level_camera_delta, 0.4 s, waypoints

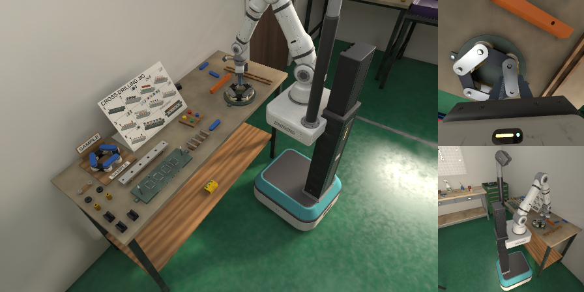R 40 1069 1456, -1 100 0, 13 0 99, 29. Base. Camera 1136, -6 75 66, 100 8 0

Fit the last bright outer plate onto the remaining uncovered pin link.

R500511499500500500491 B500500500
